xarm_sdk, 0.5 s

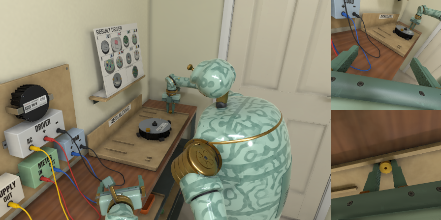R 608 -513 28, 1 -1 -100, -98 -21 -1, 24. L 329 301 147, 63 -75 -19, -75 -65 10, 110. Base. Camera -96 767 677, 46 -79 -40, -86 -51 3
right.set_servo_cartesian([608.3, -513.0, 27.9, -179.6, -0.6, -78.1])
right.set_gripper_position(183)
left.set_servo_cartesian([328.6, 300.7, 147.3, 151.2, -77.8, -20.6])
left.set_gripper_position(850)
base.move(0.0, 0.0, 0.0)

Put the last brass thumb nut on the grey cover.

right.set_servo_cartesian([603.3, -492.9, 54.6, -179.6, -0.5, -69.8])
right.set_gripper_position(87)
left.set_servo_cartesian([328.7, 300.8, 147.3, 151.3, -77.8, -20.6])
base.move(0.0, 0.1, 0.0)
